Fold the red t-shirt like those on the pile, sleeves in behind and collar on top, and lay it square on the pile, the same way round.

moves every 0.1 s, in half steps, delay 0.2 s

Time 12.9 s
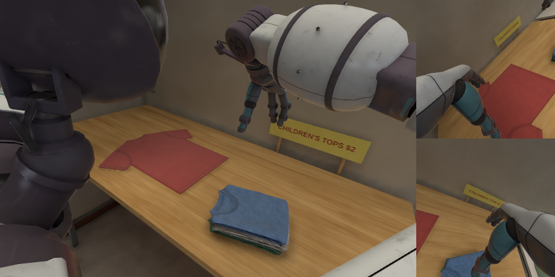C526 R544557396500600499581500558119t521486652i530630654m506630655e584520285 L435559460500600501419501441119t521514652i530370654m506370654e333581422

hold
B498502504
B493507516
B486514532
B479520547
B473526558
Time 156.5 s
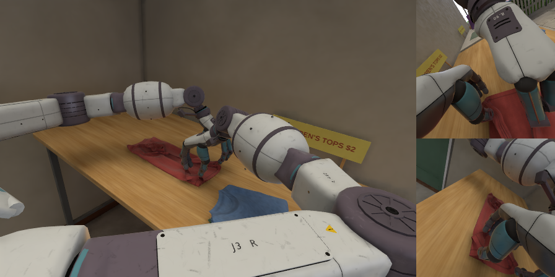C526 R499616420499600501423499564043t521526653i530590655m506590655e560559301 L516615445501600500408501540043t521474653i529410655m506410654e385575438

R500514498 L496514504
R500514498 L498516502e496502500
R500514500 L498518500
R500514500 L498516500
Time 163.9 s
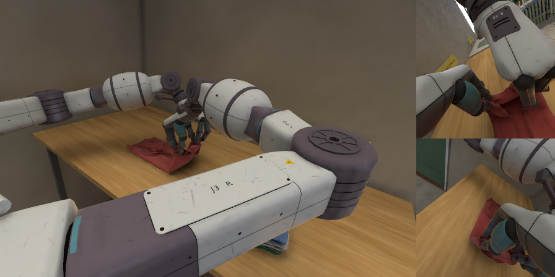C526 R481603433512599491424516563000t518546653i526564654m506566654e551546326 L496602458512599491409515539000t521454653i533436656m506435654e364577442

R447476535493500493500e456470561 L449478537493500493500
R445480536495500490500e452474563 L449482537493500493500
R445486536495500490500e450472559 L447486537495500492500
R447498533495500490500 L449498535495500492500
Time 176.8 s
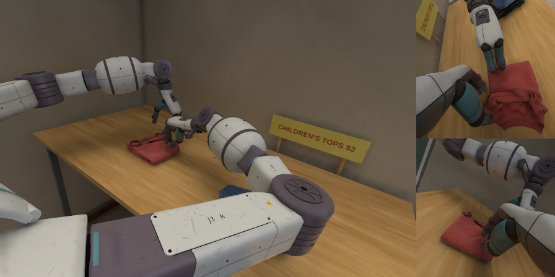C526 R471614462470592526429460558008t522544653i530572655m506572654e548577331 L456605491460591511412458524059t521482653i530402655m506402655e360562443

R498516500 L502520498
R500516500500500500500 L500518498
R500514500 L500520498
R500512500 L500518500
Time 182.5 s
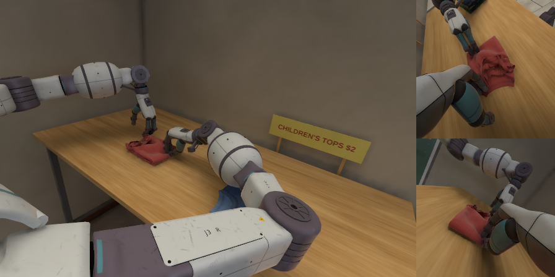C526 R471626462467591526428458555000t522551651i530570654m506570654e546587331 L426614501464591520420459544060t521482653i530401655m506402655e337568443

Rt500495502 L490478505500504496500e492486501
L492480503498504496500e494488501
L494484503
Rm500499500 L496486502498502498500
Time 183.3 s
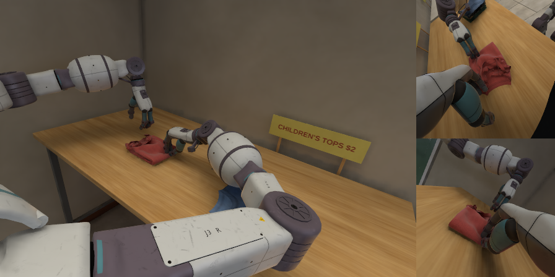C526 R471625462467591526428458555000t522551652i530570654m506570655e546587331 L423607502469593520421463548060t521482653i530401655m506402655e335565443

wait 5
L501498494500502502500
L501494486500504502500
R500510500 L500490480500506502500
L500488478500508500500
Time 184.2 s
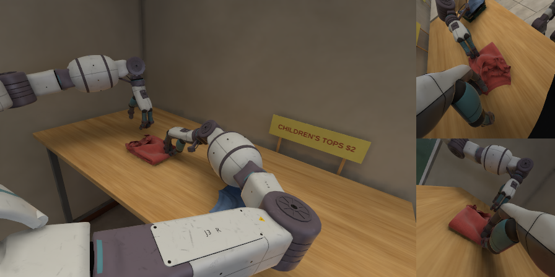C526 R471625462467591526428458555000t522551652i530569655m506570655e546587331 L423607501468593520421462549060t521482653i530401655m506402655e335564443

L503488474500510502500
L505488467500512502500
L508488463500514502500
L510490461500514502500
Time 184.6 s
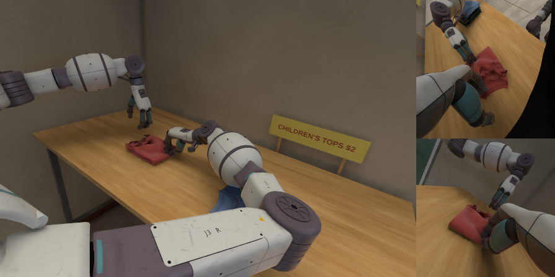C526 R471625462467591526428458555000t522551652i530569655m506570655e546587331 L423604496468592522425461553060t521482653i530401655m506402655e333564443

L514494458500514502500
L518498456500516502500
L527502451500518502500e508498501
L535504446500520502500e514494503
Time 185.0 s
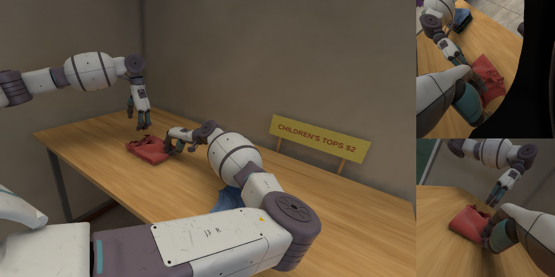C526 R471625462467591526428458555000t522551652i530569655m506570655e546587331 L426602487470591527431460560060t521482653i530401655m506402655e331564442

L540508442500520502500
L544510441500520500500
L541514450500518500500
L530516463500514500500
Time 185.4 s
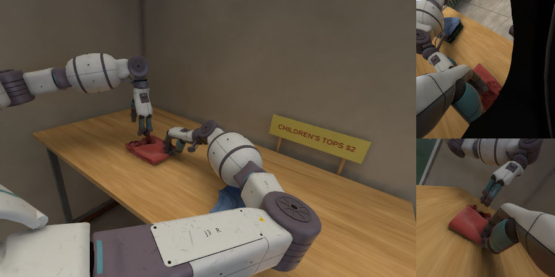C526 R471625462467591526428458555000t522551652i530569655m506570655e546588331 L432602476473591532441458569060t521482653i530402655m506402655e334563443

L518520476
L511522487
L506526495498500500500
L504530498e502508500
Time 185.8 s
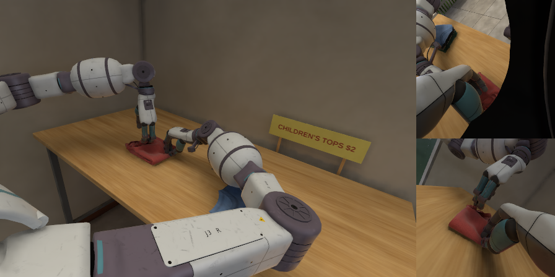C526 R471625462467591526428458555000t522551652i530569655m506570655e546588331 L439605467476590536449457574060t521482653i530402655m506402655e338566443

L502532498e500506500
L502530498
L500526500
L500520502
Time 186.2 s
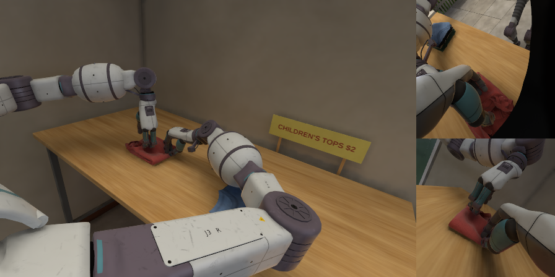C526 R471625462467591526428458555000t522551652i530569655m506570655e546587331 L440611466476590535449457575060t521482653i530402655m506402655e338568443

L500512502
hold
hold
hold
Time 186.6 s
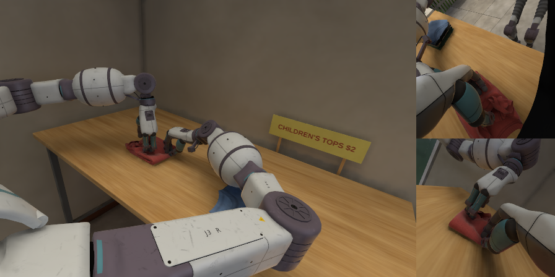C526 R471625462467591526428458555000t522551652i530569655m506570655e546587331 L440616466476591535449458575060t521482653i530402655m506402655e338570443

L496502504
L493502509500498500500
L487502511500496500500
L485502514500496500500
L483502516500496500500
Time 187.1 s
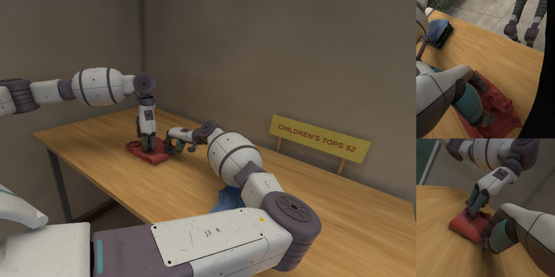C526 R471625462467591526428458555000t522551652i530569655m506570655e546587331 L439615467476591535448458574060t521482653i530402655m506402655e337570443

L481502516500496500500
L480502518500496500500
L478504520500496500500
L478504522500494500500
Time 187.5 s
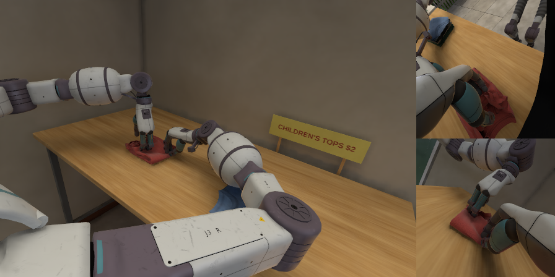C526 R471625462467591526428458555000t522551652i530569655m506570655e546587331 L435616470475591534446458573060t521482653i530401655m506402655e334570443

L476502522500494500500
L472502525500494500500e478492496
L472502525500494500500
L470502525500494502500i501501500
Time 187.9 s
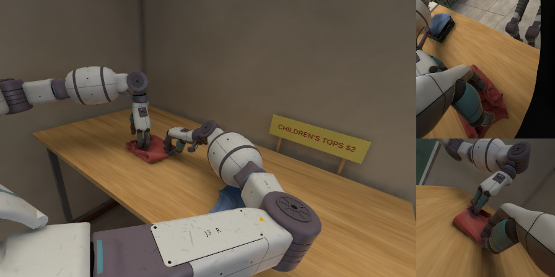C526 R471625462467591526428458555000t522551652i530569655m506570655e546587331 L430616474474591533443458570060t521482653i529401655m506402655e331570442

L469504527500492502500
L467504529500492500500
L465502530500492500500i500502500
L463502528500492502500
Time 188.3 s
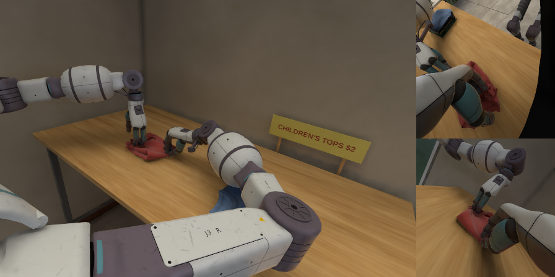C526 R471625462467591526428458555000t522551652i530569655m506570655e546587331 L424616480472591531439458567061t521482653i530401655m506402655e326570441

L461502528502492502500
Rm500498499 L466498525500492500500i500505499e477492494
L474490523498490498500i501506499
Rt499492501i500501499m500500498 L480472522496490496500i501507499
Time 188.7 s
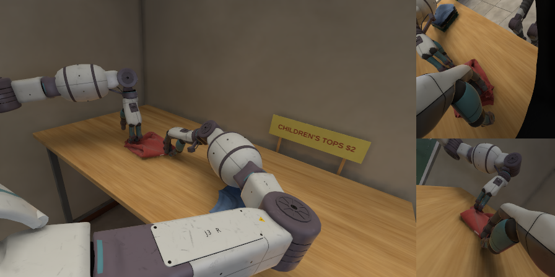C526 R471626462467591526428458555001t522550652i530571655m506572656e546588331 L416616485470591529435458563062t521482653i529398655m506402655e321570440

Rt499491501 L484458522495488494500i501509500
L490454521495488494500i501510500
Rt499490502i499496498 L496460519493490495500i501511500
Rt500490503i499494498m500496498 L506466516493490495500i501513499
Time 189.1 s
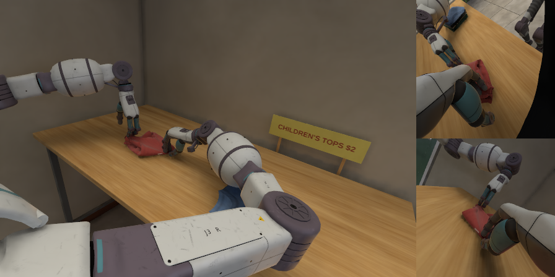C526 R471626463467591526428458555008t522548652i530577656m506575655e546588331 L413609489472593524428463558063t521482653i530396655m506402655e319568440

Rt500490503i499492498m500495498 L510472515495490494500i501514499
Rt500489503i499491498m500494498 L514478515497490494500i500515499
R506510499i500490497 L518478516497492494500e515486505
R506510499t500488503i500490497m501494498 L524480518498492496500i500514498
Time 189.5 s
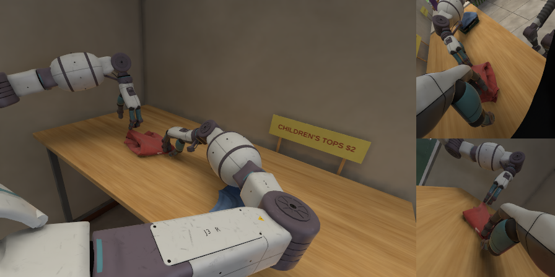C526 R470625463466590526428457555009t521547652i530577656m505575655e545588331 L414602492475595517421470554062t521482653i531398655m506402655e320566440

Ri500490497 L528480517498492496500i500513498
Rt500488503i500490497m501495498 L530484515498492496500i500513498
R506510497i500490497 L530486515498494496500
R506510497t499488502 L533488513498494496500
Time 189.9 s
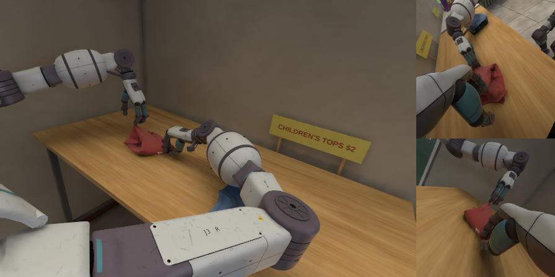C526 R470625463466590526428457555007t522546653i530574655m506572654e545587331 L420599495478597514417474549060t521482653i530402654m506402655e325564441

Rt499488502m499497499 L533488513498494496500i499510499
R506510497m499498499 L533492513500494498500i499508499
Rm499499500 L533494511500496498500
Rt499488503i500504502 L533496509500496498500i500503500
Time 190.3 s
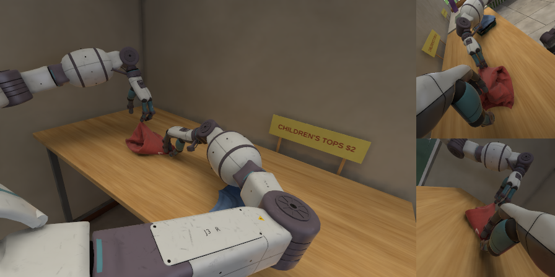C526 R471625463466590526428457555004t522545653i530567653m506570654e546587331 L427596497480597510414477546057t521482653i530408654m506402655e331564442

R504510500i500507502m500499499 L531498509500496498500i500501500
L527498507500496498500i500499500
Rt498488502i500503501 L525500506500498498500i500497500
R502510500m501501501 Li500493501
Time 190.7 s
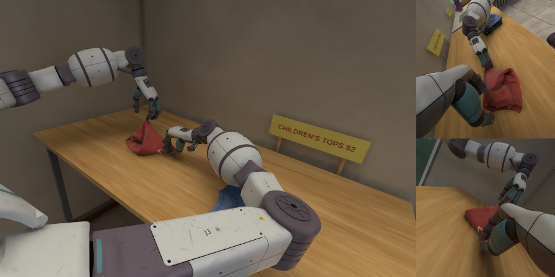C526 R471625463467591526428458555006t522544653i530570654m505570654e546587331 L433595499481598509412478543056t521482653i530410654m506402655e337563443

Rt498487502m501502501 Li500494501
R502508500 L502500500i500496500
Li500498500
Rt498488502
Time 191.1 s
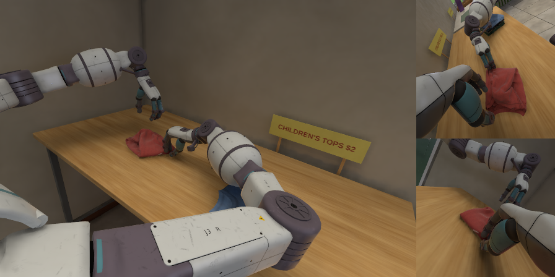C526 R471625463467591526428458555007t522544653i530572655m506572654e546587331 L435595500481598509412479542059t521482653i530403655m506402655e340563443

hold
L500502502
hold
hold
R504500500498500498500t498486502i500503500m499503501
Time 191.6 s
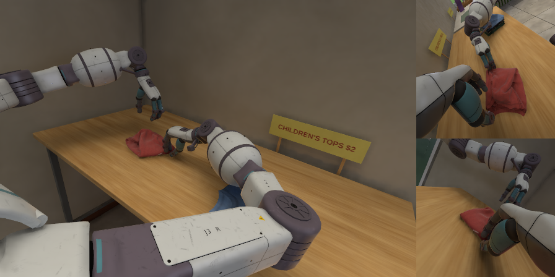C526 R471625463467591526428458555009t522543653i530572655m506572654e546587331 L436595499481598509412479542060t521482653i530402655m506402655e340563443

R506498497498500496500t498482501i500506500m499506500
R506492497497502494500t498479500i500509500m500509500
R506486495495504494500t499478499i500511500m500510500
R504480496495504494500t500479499i500511500m500511500
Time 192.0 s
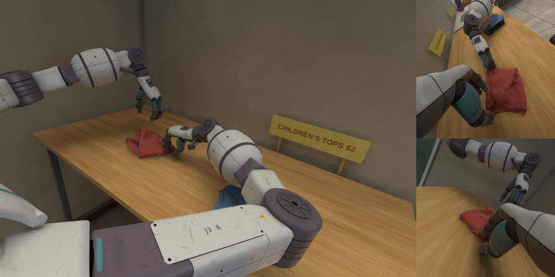C526 R471624462468591525427460556021t520535654i530576655m505576654e546586331 L436595500481598509412479542060t521482653i530402655m506402655e340563443

R502472496495506492500t501489499i500510500m500510500
R500468496493508491500t502505500m500506500
R498466496491508491500t501511500e505440508
R492464497491512491500t501511500e505432506
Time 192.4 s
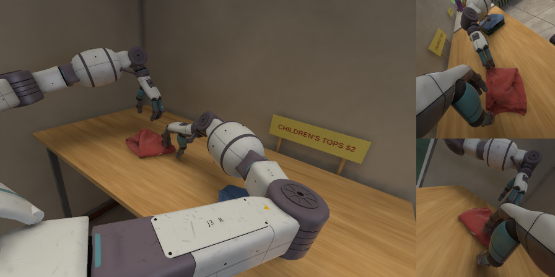C526 R472619461474594523428466560056t520513653i530589655m506589654e547580331 L436595500481598509412479542060t521482653i530402655m506402655e340563443

R490462497489516489500e501430508
R485464493489522487500
R479464494487526487500
R477464494487528489500
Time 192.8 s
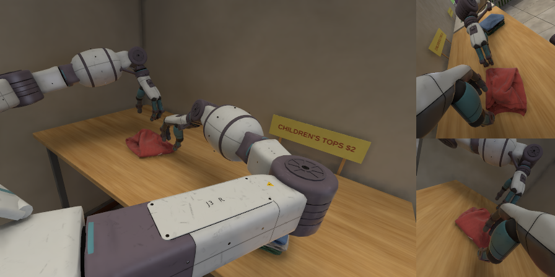C526 R471612460483597517433476570046t521524653i530591655m506590654e548566333 L436595500481598509412479542060t521482653i530402655m506402655e340563443

R475466494487530491500
R475470494487532491500e478422520
R473472495487532491500e474426523
R476472496489532493500e476438518
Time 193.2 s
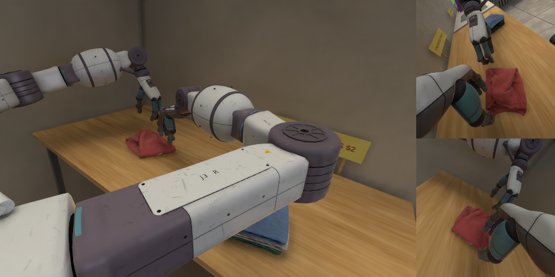C526 R467605459493599510449488585046t521525653i530591655m506590654e546550336 L436595500481598509412479542060t521482653i530402655m506402655e340563443

R478478496489528495500e476454520
R482482498490524497500e478462518
R484486498492518497500
R492494499496510496500
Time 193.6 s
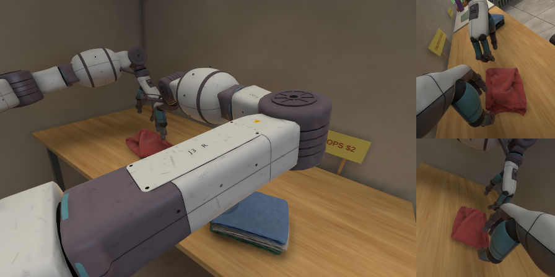C526 R462599458499600503469497595046t521525653i530591655m506590654e541536340 L436595500481598509412479542060t521482653i530402655m506402655e340563443

R496496500
hold
hold
R496502500500504500500i500498500m500498500 L496502498500502500500t500498500i500502500m500502500
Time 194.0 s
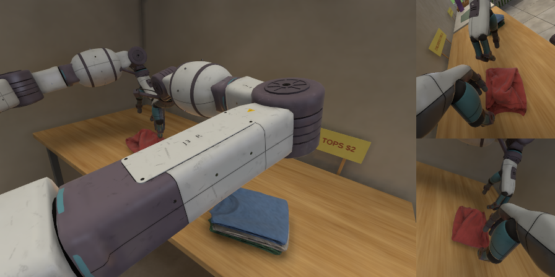C526 R461598457501600500475500597046t521525653i530591655m506590654e538532342 L436595500481598509412479542060t521482653i530402655m506402655e340563444

R492502501500506502500t500504500i500494500m500495500 L491504495500504498500t500494500i500505500m500505500
R490504501500508502500t500508500i500491500m500492500 L487506493500506498500t500491500i500509500m500508500
R490504501500510500500t500510500m500490500 L485508495498508498500t500489500i500510500m500510500
R488506501500514500500t500509500i500494500m500495500 L485508493498508498500t500490500i500511500m500511500
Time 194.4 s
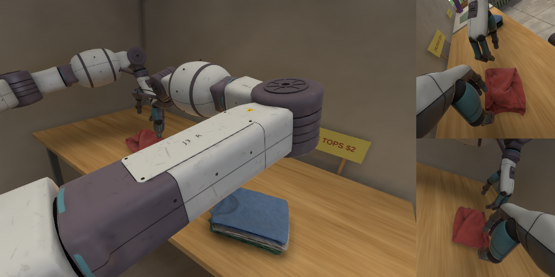C526 R460598458500600500478500598040t521527653i530587655m506587654e537532343 L435596499482598510413480544053t521479653i530405655m506405655e339564443

R486508503502516500500t500503500i500495500m500496500 L485510491498508498500t500490500i500511500m500511500
R482508504502516500500t500503500i500497500 L483510492498510498500t500490500i500511500m500511500
R482508502500516500500i500498499e483488516 L481512492498510496500t500490500i500506500m500505500
R482510502500518500500t500507498i500495498m500497499e480484518 L481512492498510496500t500497500i500505500m500505500
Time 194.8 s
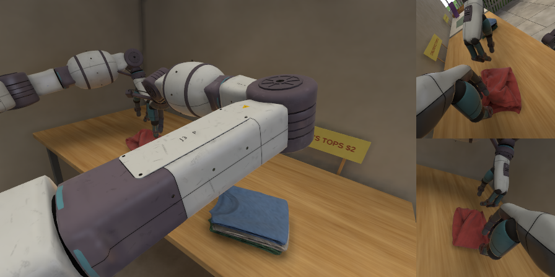C526 R457600458500600501488499599023t522536653i530579655m506579655e536531345 L432598497484598510415481550027t521466653i530419655m506419655e336565443

R480510502500522500500t500501500i500500501m500499500e480490520 L481514490498512496500t500497500
R480512502500524500500i500501501e482496520 L481516490498512498500t500497499i500504499m500503499
R482514504500524500500m500501500e480498522 L481516492498510498500t500499500i500501500m500501500
R482514504502524498500m500501500e476496524 L483516492496510496500t500499500
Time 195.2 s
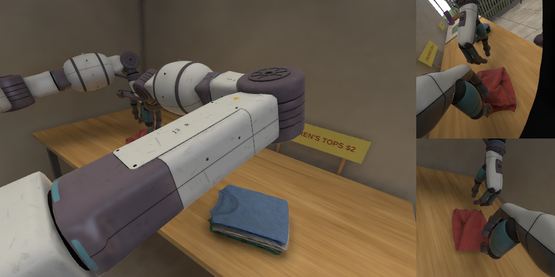C526 R453601459499600501503499600018t522539653i530577655m506577654e532529349 L427601495488599510419484557014t521460653i530425655m506425655e332568442

R482514504502526498500e473494527 L483518490496510496500
R480514502500528500500e469494529 L483520490498508498500
R480514504500530500500e469494529 L485518491498508496500
R480518502500532498500e463496534 L485520489496508496500
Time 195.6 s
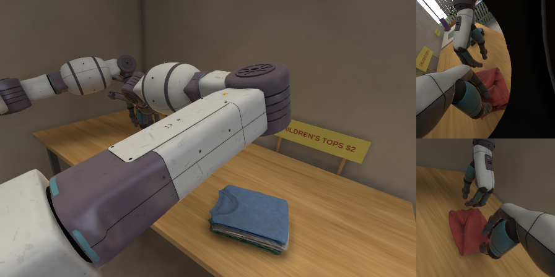C526 R449604460500600502523498597020t521538653i530578655m506578654e527529354 L424604493490599508424487563012t522458653i530426655m506425655e329571442

R480518504500536498500e458500538 L485522489496508496500
R480520504500538498500e456502539 L487524491496508498500
R480518504500536498500e453498537 L489522493498508498500
R484518504500530498500 L491520493498506498500
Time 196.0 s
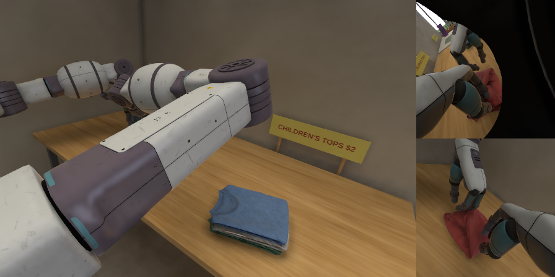C526 R445608460500600502546498589020t521538653i530578655m506578654e520528361 L421609491493600507427491568012t522458653i530426655m506425655e325573441

R488520503500524498500 L491520493498504498500
R494520501500516498500 L496518496498502498500
R496520500500510500500 L500518500
R500518500500506500500 L500518500
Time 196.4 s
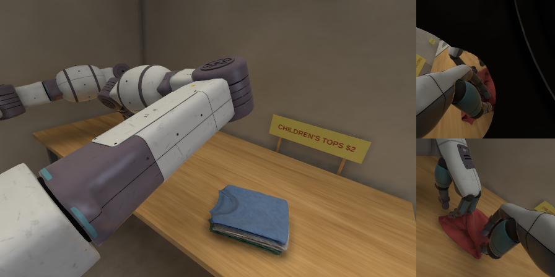C526 R442612461501600502564498577020t521538653i530578655m506578654e512529368 L419613490495600505430493571012t522458653i530426655m506425655e323576440

R500520500500504500500 L500518500
R498520500500504500500 L500516500
R498518498 L500514500
R500516500500502498500e492502505 L500512500e496496498
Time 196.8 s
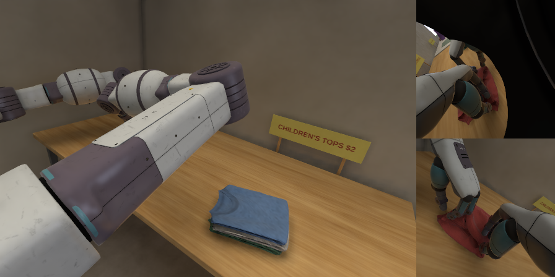C526 R442616461501600502567498574020t521538653i530578655m506578654e510532370 L419617490495600505430493571012t522458653i530426655m506425655e323578440

R500516500e492500505 L500510500e496496498
R498514500500502500500 L500508500
R500514500 L500510500
R502512500 L500508500
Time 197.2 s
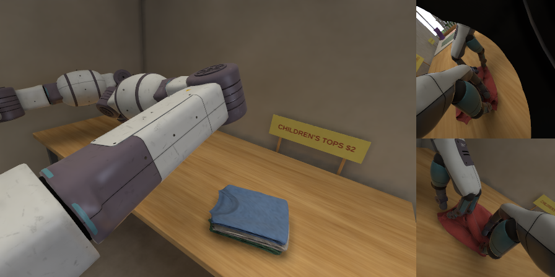C526 R442620461502600502568497573020t521538653i530578655m506578654e509533371 L419620490495600505430493571012t522458653i530426655m506426655e323578439

R502510500 L500506500
L500504500
hold
Ri500501500
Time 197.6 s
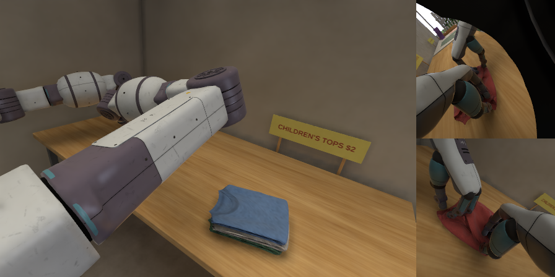C526 R442622461502600502569498573020t521538653i530578655m506578654e509535371 L419621490495600505430493571012t522458653i530426655m506426655e323579439

hold
Lm500500499
L500504500
L498506500
L498508500
L500510500
L500510500m500500501
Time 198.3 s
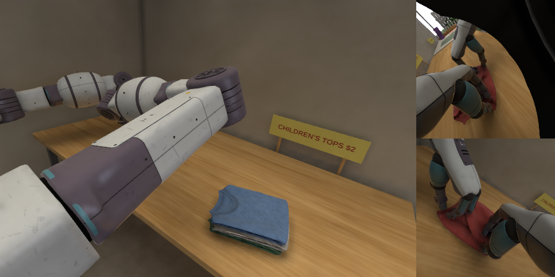C526 R442622461502600502569498573020t521538653i530578655m506578654e509535372 L419622490495600505430493571012t522458653i530426655m506426654e323580439

L500508500
L500508502i500499500
hold
L498508500
L498510500i500498500
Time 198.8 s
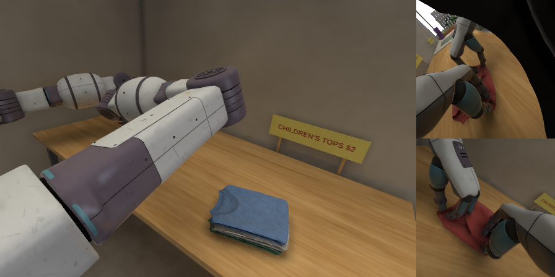C526 R442622461502600502569497573020t521538653i530578655m506578654e509535372 L419623490495600505430493571011t522458653i530427655m506426654e323580439

hold
hold
Lm500499501
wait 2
Li500498501
R500504500
Lm500498500
R500504502
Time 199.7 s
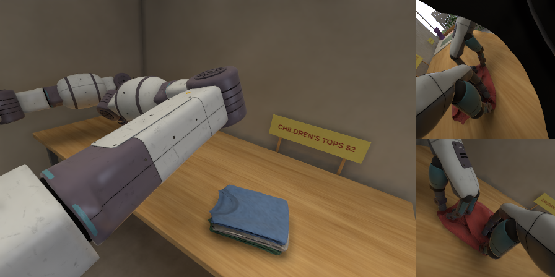C526 R442622461502600502569497573020t521538653i530578655m506578654e509535372 L419623490496600505430493571012t522458653i530426654m506426655e322580439

R500504502
hold
R500504502 L500510502
R500504502 Lm500499501
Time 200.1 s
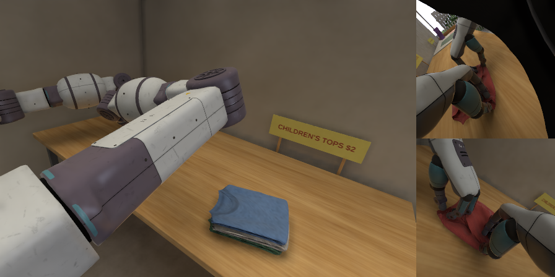C526 R442623461502600502569497573020t521538653i530578655m506578654e509535372 L419623490496600505430493571012t522458653i530426654m506426654e322580439

hold
R500504500
Ri500499500 Li500497501
hold
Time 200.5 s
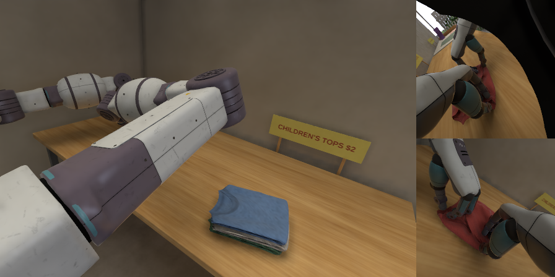C526 R442623461502600502569497573020t521538653i530578655m506578654e509535372 L419623490496600505430494571012t522458653i530426654m506426654e323580439

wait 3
R502504500500498500500
R504504498i500501499
R506504495500498500500
R506502495500496500500i500501500
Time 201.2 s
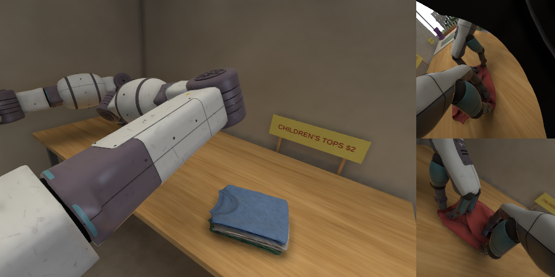C526 R442623460502600502568497573020t521538653i530577655m506578654e509536372 L419623490496600505430494571012t522458653i530426654m506426654e323580439

R507502493498494500500
R507504491498494500500
R509504491500496500500
R511502491500496500500
